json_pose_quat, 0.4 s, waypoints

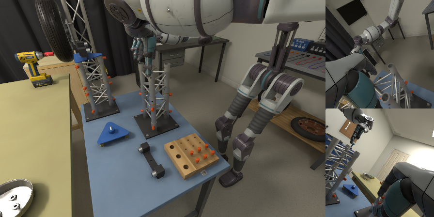R 599 -443 973, 41 40 -82, 58 58 57, 12, tips 21 36 154, 23 81 155, 9 55 93. L 632 -32 1073, -7 -9 -99, 43 90 -11, 85, tips 21 14 152, 22 -130 153, 9 -54 94. Base. Camera 797 528 1283, -29 -75 -60, -93 36 -1
{"right": {"position": [0.599, -0.443, 0.973], "rotation": [0.116, 0.365, 0.881, 0.278], "gripper": 0.012, "thumb": [0.021, 0.036, 0.154], "index": [0.023, 0.081, 0.155], "middle": [0.009, 0.055, 0.093]}, "left": {"position": [0.632, -0.032, 1.073], "rotation": [0.025, -0.220, -0.974, 0.051], "gripper": 0.085, "thumb": [0.021, 0.014, 0.152], "index": [0.022, -0.130, 0.153], "middle": [0.009, -0.054, 0.094]}, "base": [0.000, 0.000, 0.000]}

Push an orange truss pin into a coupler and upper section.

{"right": {"gripper": 0.011}, "left": {"position": [0.628, -0.005, 1.070], "rotation": [0.015, -0.200, -0.979, 0.041], "gripper": 0.067, "thumb": [0.021, -0.002, 0.153], "index": [0.022, -0.119, 0.154], "middle": [0.009, -0.054, 0.093]}}
